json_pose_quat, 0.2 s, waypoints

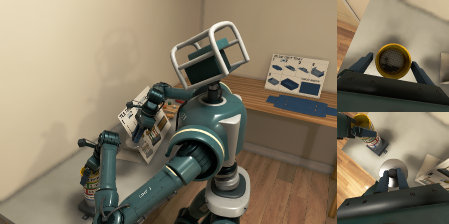R 349 -14 246, 38 27 -89, 58 -81 0, 23. L 460 179 184, 48 -6 -88, -12 -99 0, 104. Base. Camera -56 918 898, 24 -86 -46, -96 -26 0
{"right": {"position": [0.349, -0.014, 0.246], "rotation": [0.073, -0.924, -0.298, -0.227], "gripper": 0.023}, "left": {"position": [0.460, 0.179, 0.184], "rotation": [0.017, 0.967, -0.058, 0.249], "gripper": 0.104}, "base": [0.000, 0.000, 0.000]}

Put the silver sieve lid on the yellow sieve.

{"right": {"position": [0.353, -0.006, 0.246], "gripper": 0.011}, "left": {"position": [0.460, 0.179, 0.196], "rotation": [0.016, 0.967, -0.054, 0.249]}}
